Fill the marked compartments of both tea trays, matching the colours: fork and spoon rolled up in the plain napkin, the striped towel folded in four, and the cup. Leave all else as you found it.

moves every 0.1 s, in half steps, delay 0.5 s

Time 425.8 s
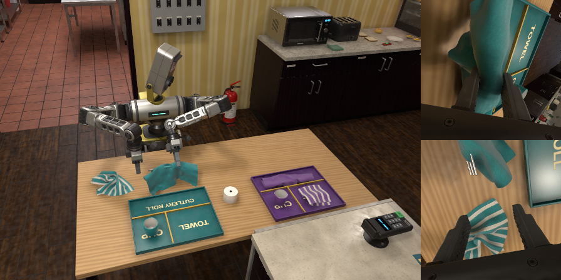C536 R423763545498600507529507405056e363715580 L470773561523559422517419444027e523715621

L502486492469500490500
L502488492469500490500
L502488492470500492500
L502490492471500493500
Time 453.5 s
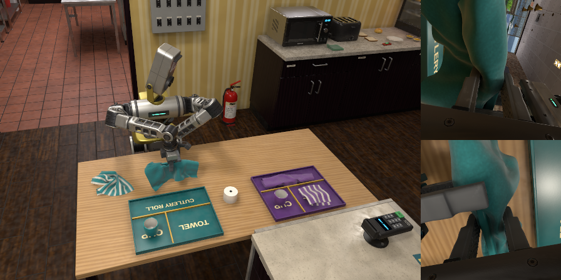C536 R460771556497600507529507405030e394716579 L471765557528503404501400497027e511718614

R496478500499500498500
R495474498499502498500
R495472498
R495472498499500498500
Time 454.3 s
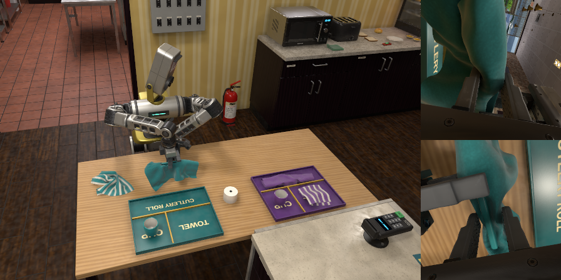C536 R459764556498600506529506404030e393714580 L471765557529503404501400497027e511718614

R495490498
R497496499
hold
hold
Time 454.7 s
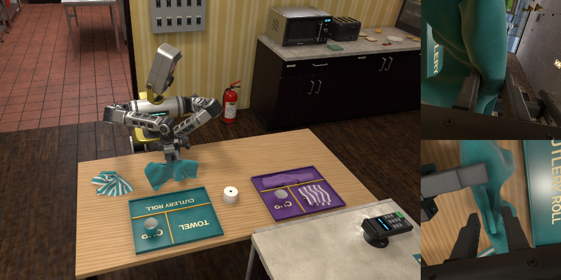C536 R457760555499600504529504404030e391712581 L471765557529503404501400497027e511718614

hold
hold
hold
hold
hold
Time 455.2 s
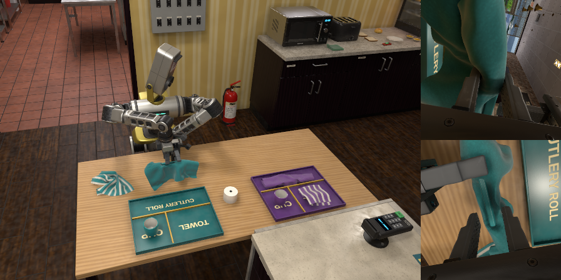C536 R456759555499600504529504404030e390711581 L471765557529503404501400497027e511718614

hold
hold
hold
hold
hold
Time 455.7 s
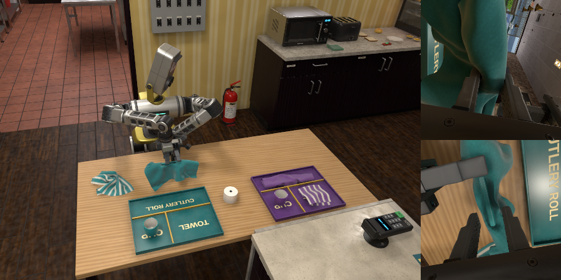C536 R456759555499600504529504404030e390711581 L471765557529504404501400497027e511718614

hold
hold
hold
hold
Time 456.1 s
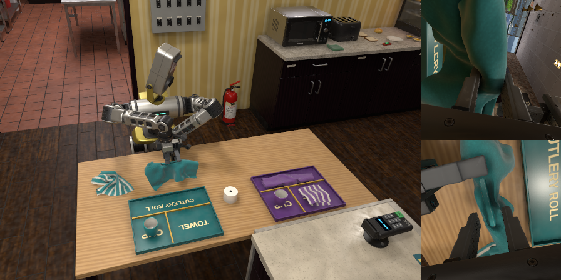C536 R456759555499600504529504404030e390711581 L471765557529503404501400497027e511718614

hold
hold
hold
hold
hold
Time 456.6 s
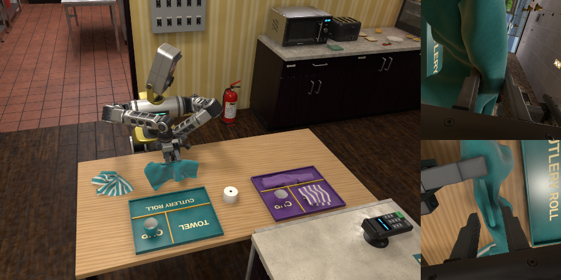C536 R456759555499600504529504404030e390711581 L471765557528503404501400497027e511718614

R504500503
R508502502500500500491
R515504506
R518504508498500501491
R518506508
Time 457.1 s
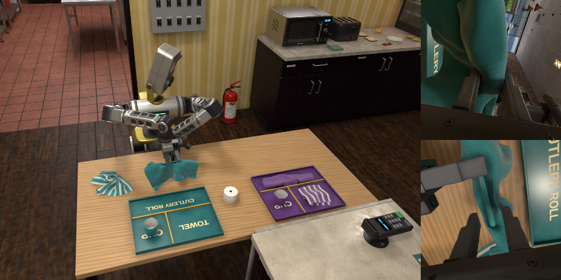C536 R456759555499600504529504404030e390711581 L471765557528504404501400497027e511718614

R516508507
R511512503
R505514502
R503516501
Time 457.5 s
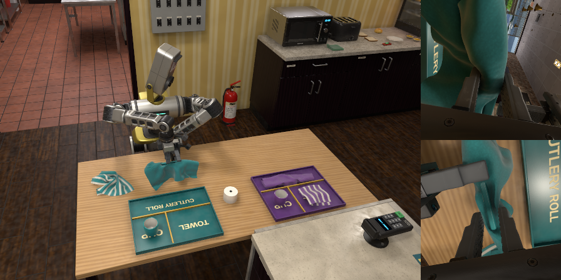C536 R458759556499600504529504404015e393712582 L471765557529503404501400497027e511718614

R500514500
R498510501
R498508501
hold
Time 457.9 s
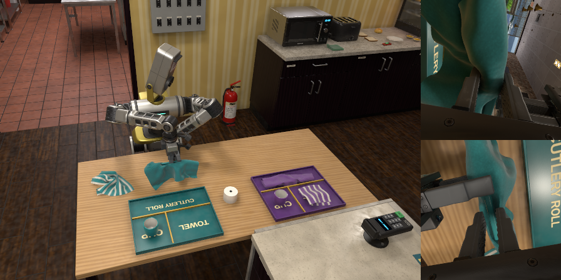C536 R461762557499600503529503404015e395712582 L471765557529503404501400497027e511718614

hold
hold
hold
hold
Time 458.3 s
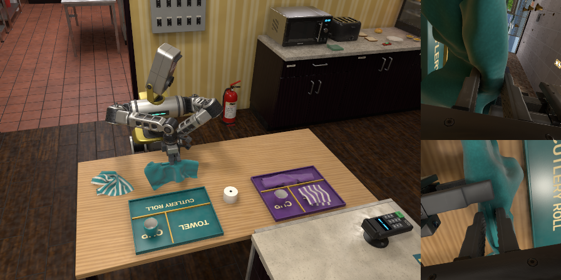C536 R461764558499600503529503404015e394713581 L471765557528504404501400497027e511718614

hold
R500500500500500500494
hold
R500500500500500500497
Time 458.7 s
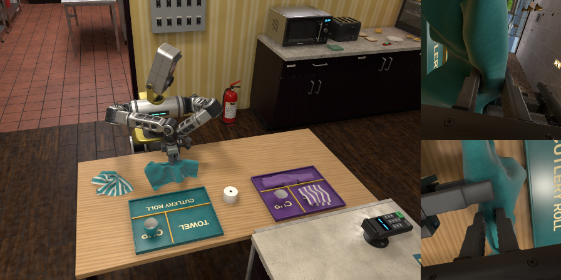C536 R461764557499600503529503404015e394713581 L471765557529503404501400497027e511718614

hold
R500498500500500500497
L499500498500500500500
hold
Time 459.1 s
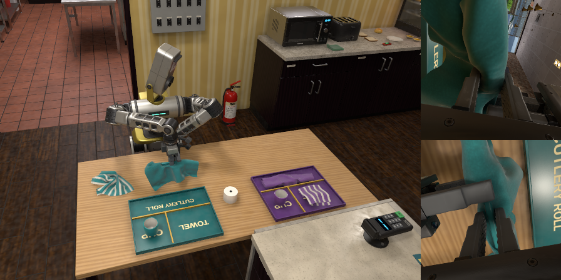C536 R461764557499600503529503404009e394713581 L471765557529503404501400497027e511717614

hold
L500502500
hold
hold
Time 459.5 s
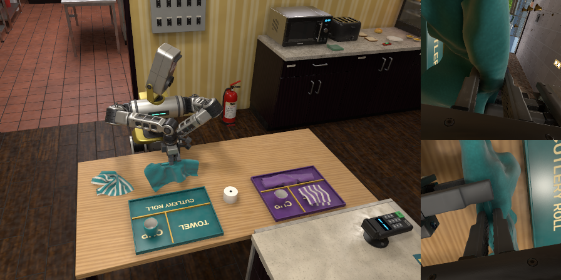C536 R461765557499600503528503404008e394713581 L471765557529503404501400497027e511717614

hold
hold
hold
hold
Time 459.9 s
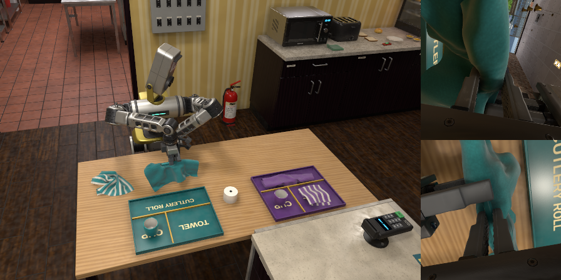C536 R461765557499600503528503404008e394713581 L471765557529503404501400497027e511717614

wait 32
L498500501500500500509
hold
L499502498501500502509
L499502498
hold
hold
hold
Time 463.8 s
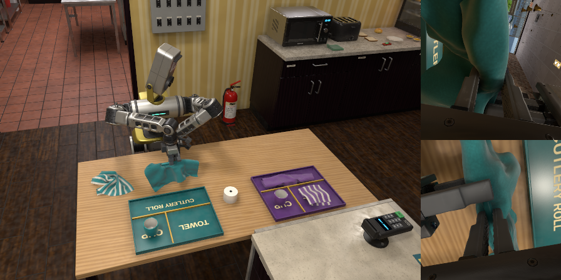C536 R461765557499600503529503404008e394713581 L471765557529503404500400497028e511717614

R503498501
hold
hold
hold
hold
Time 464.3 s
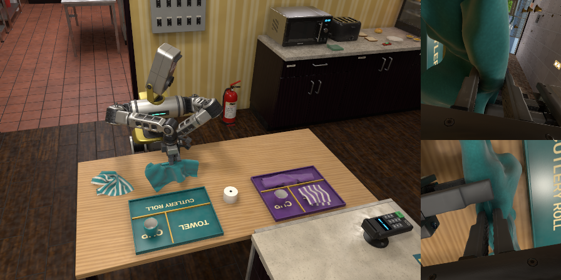C536 R461765557498600503528503404008e394713581 L471765557529504404501400497028e511718614

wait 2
R500498500
R497498499
R493498499
R489498497 L500500500
R486496496502500499500
R484496495e485492502
R484498495
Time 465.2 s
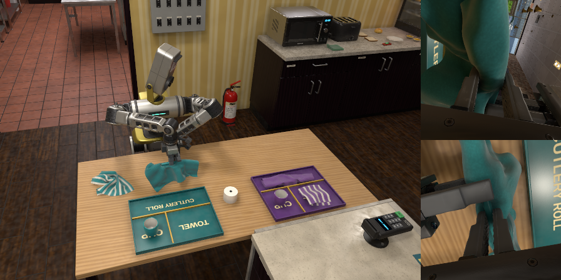C536 R461765557498600503528503404008e394713581 L471765557529504404501400497028e511718614

R483496494
R484496493
R484496493500500500500
R485496494
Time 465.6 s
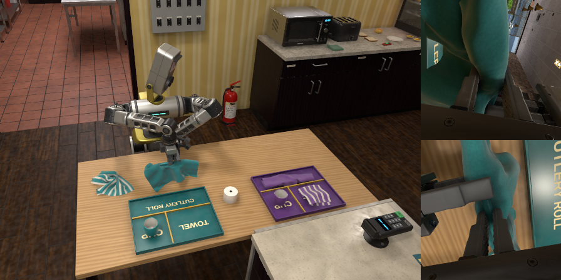C536 R459764557499600504529504404008e392713581 L470765557528503404501400497028e511718614

R492498498 L503500501500500500497
R497500499
R500502500500500500500
L500498500499500498497
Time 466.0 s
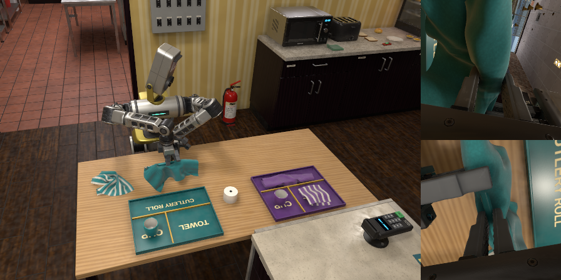C536 R457764556499600504529504404008e389712581 L470765557528504404501400497028e511718614

R498500501
L500500500500500500497
hold
hold
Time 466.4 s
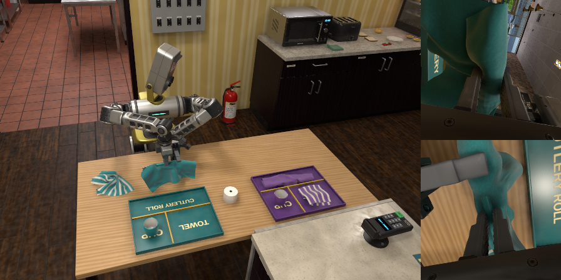C536 R455764556499600504529504404008e388712580 L471765557529504404501400496024e511718614

hold
hold
hold
hold
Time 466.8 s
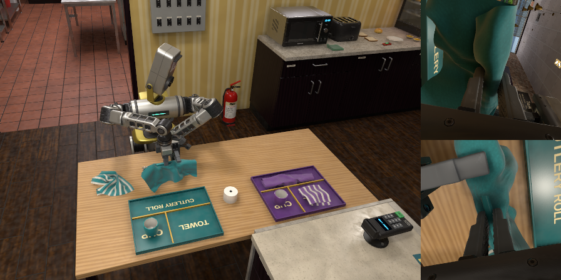C536 R455764556500600504529504404008e388712580 L471765557528504404501400496019e511718614

L500498500500500500495
hold
L500498500498500501495
hold
hold
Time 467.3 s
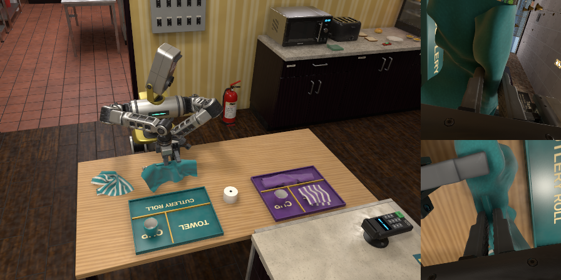C536 R455764556500600504529504404008e388712580 L471765557528504404501400496019e511718614

hold
hold
hold
hold
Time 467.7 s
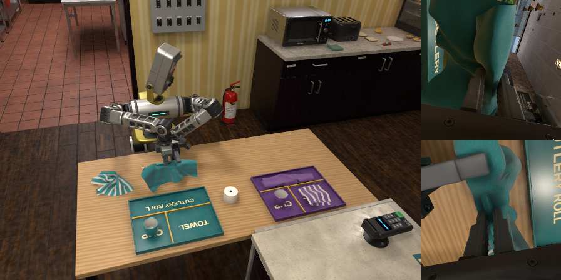C536 R455764556500600504529504404008e388712581 L471765557528504404501400496016e511718614

hold
hold
hold
hold
hold
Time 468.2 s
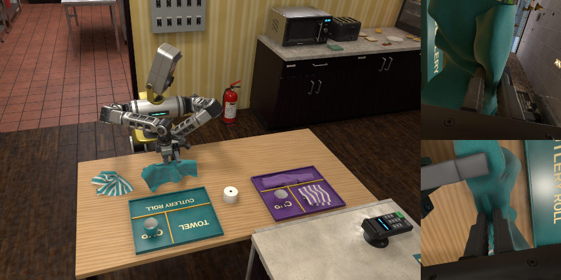C536 R455764556500600504529504404008e388712580 L471765557528504404501400496016e511718614

hold
hold
hold
hold
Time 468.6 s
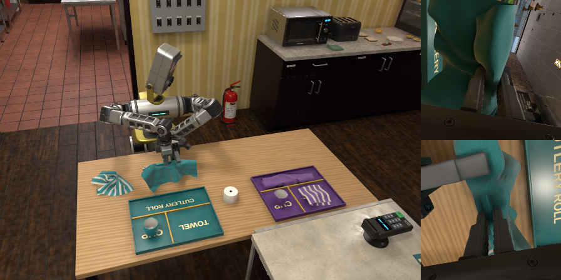C536 R455764556500600504529504404008e388712580 L471765557528504404501400496016e511718614

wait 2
R500500500
R500496500
R500492500
R500490500
R502488499
R502488499
R500488500
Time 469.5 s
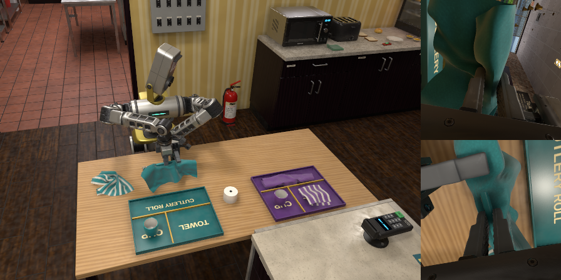C536 R455763556499600504529504404008e388712581 L471765557528503404501400497016e511718614

R500488500
R502488499
R502488499
R503488501499500503500
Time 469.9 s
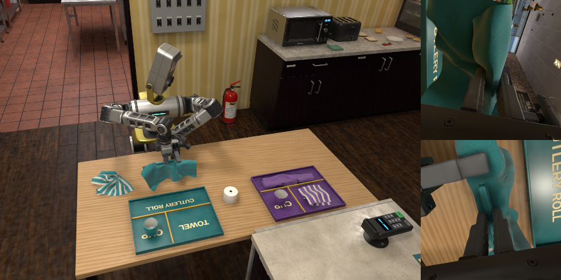C536 R455761555499600504529504404008e389711581 L471765557528503404501400497016e511718614

R503488501
R503488501
R503488501
R503488501
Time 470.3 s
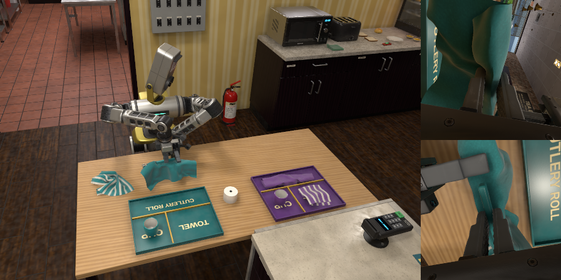C536 R455759555499600504529504404008e389711582 L471765557528503404501400497016e511718614

R503488501
R503488501
R503488501
R503490501
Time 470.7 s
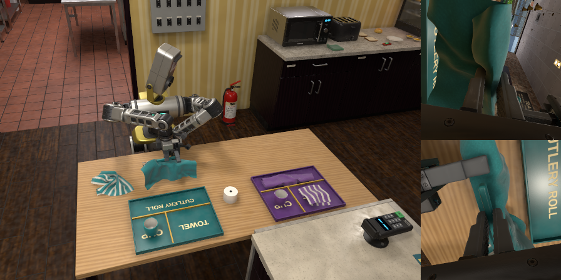C536 R456756556498600504529504404008e391710582 L471765557528503404501400497016e511718614

R501492502
R501494502
hold
hold
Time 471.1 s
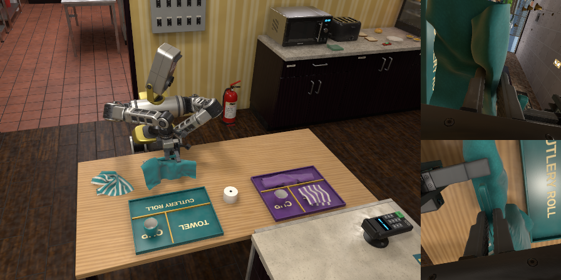C536 R457754556499600504529504404008e392709583 L471765557528503404502400497016e511718614

hold
hold
hold
hold
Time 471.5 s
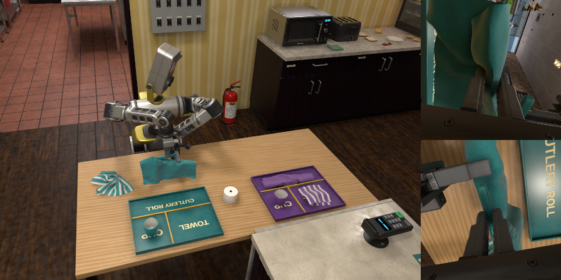C536 R457753556499600504529504404008e393709583 L471765557528503404501400497016e511718614

hold
hold
hold
hold
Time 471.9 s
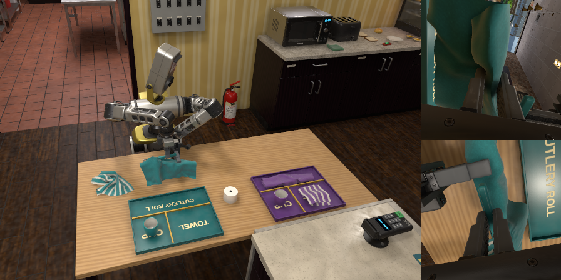C536 R457753556499600504529504404008e393709583 L471765557528503404501400497016e511718614

hold
hold
hold
L500500500502498499490
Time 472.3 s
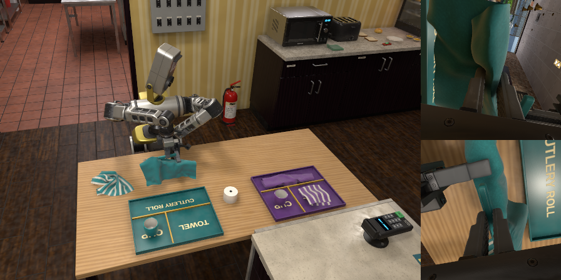C536 R457753556498600504529504404008e393709583 L471765557528503404501400497016e511718614

hold
L500500500500500500493
L500500500500500500493
L500500500500500500493
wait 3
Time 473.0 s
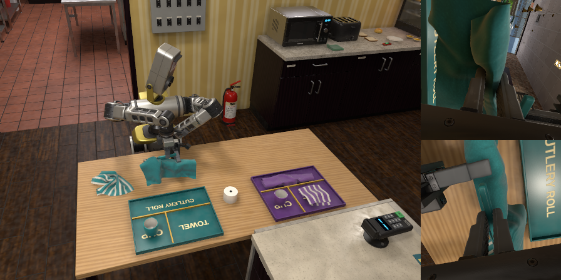C536 R457753556498600504529504404008e393709583 L471765557529504404501400496015e511718614

hold
hold
hold
hold
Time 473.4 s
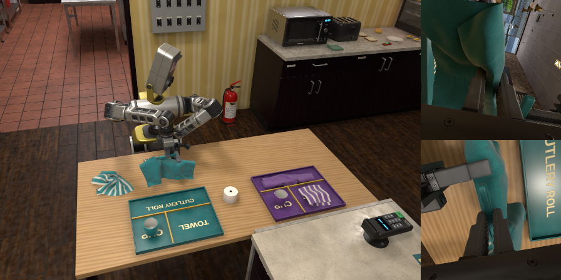C536 R457753556498600504529504404008e393709583 L471765557529504404501400496015e511718614

hold
hold
hold
hold
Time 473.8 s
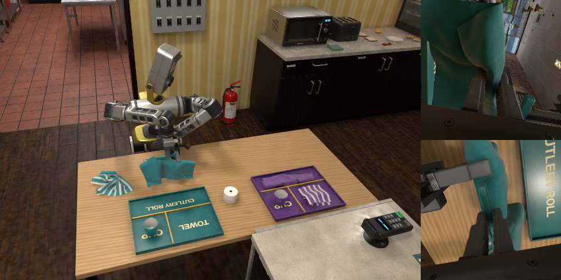C536 R457753556498600504529504404008e393709583 L471765557529504404501400496015e511718614

R500498500499500498500
R502496499501500497500
R503492501502500495500
R503492501502500495500
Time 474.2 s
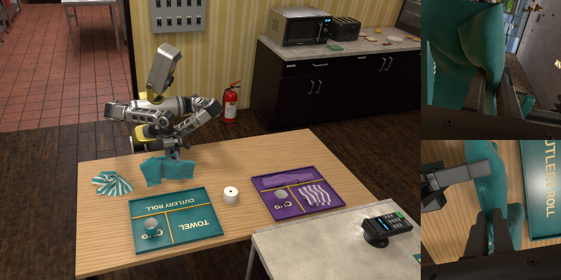C536 R457753556498600504529504404008e393709583 L471765557529504404501400496015e511718614

R503490501502502495500
R503488501502502495500
R503488501502500495500
R504488503502500492500
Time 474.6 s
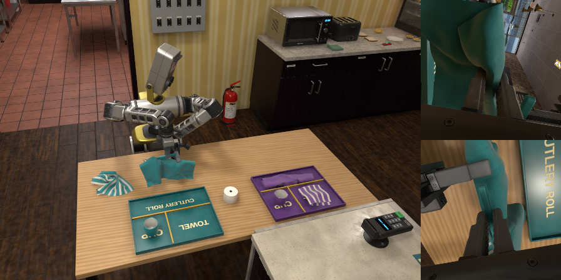C536 R457752556500600504529504404008e392709583 L471765557529504404501400496015e511718614

R504488503502500492500
R503488501502500495500
R504488500502500495500
R504488503502500492500
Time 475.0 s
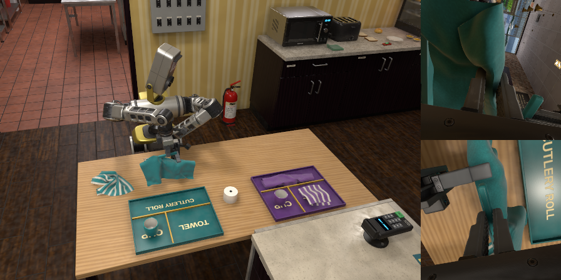C536 R458750556504600505528504404008e391709583 L471765557529504404501400496015e511718614

R504488503502500492500
R503488501502500492500
R504488500502500492500
R503490501502500492500
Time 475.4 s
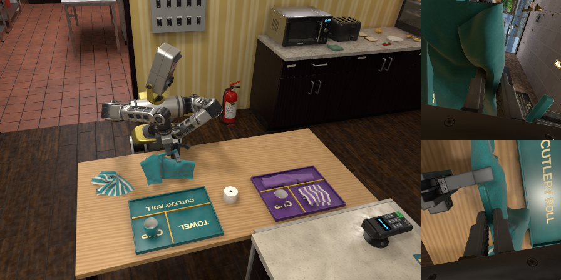C536 R459748556509599506529503404008e390708583 L471765557529504404501400496015e511718614

R504490503502500492500
R504490503503500494500
R503490501502500495500
R502494499
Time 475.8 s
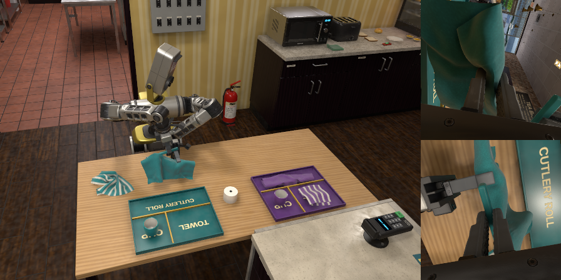C536 R460745557516598508529503404008e388708583 L471765557529504404501400496015e511718614

hold
hold
hold
hold
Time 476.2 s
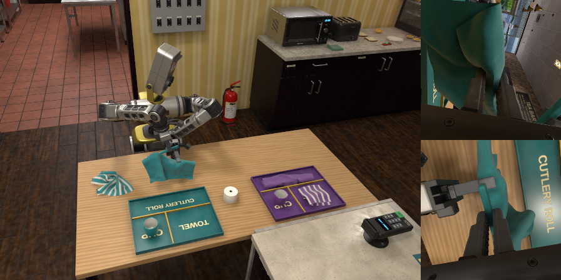C536 R460743557522597510529503404008e386709582 L471765557529504404501400496015e511718614

hold
hold
hold
hold
hold
L500500500500500500504
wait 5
R500498500501500497500
R498496501503500494500
R496494500504500491500
R495490498503500489500
R496490497504500486500
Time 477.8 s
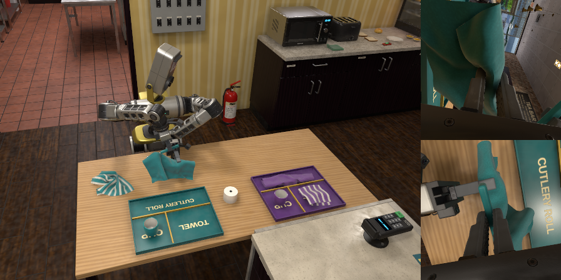C536 R461742557522597510529503404008e386709582 L471765557529504404501400496015e511718614

R497490499504500486500
R495490498504500486500
R495488498505500484500
R495488498506500485500
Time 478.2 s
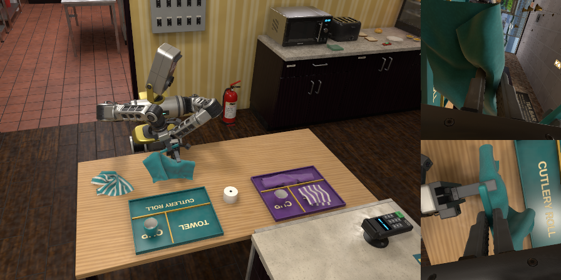C536 R460741557530595512529503405008e383710581 L471765557529504404501400497015e511718614

R495488498504500486500e477504499
R496490500504500486500e477504499
R495488498504500486500e478506498
R495488498504500486500
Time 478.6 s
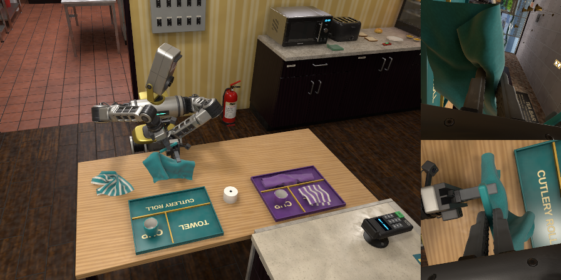C536 R459739556541590516530503405008e377712580 L471765557529503404501400497015e511718614

R495488498504500486500
R493488499504500486500
R493490499504498486500
R494490497504500486500
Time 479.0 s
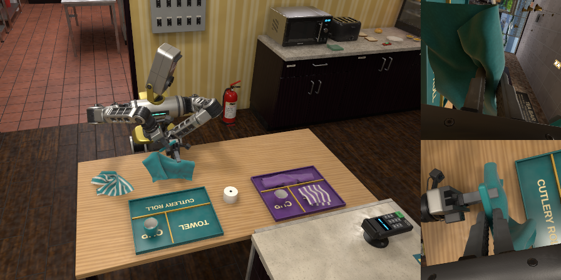C536 R458737556549585518530503405008e372713580 L471765557529503404501400497015e511718614

R494490497504500486500
R493490499505500488500
R492490498505500488500
R491490496504500486500
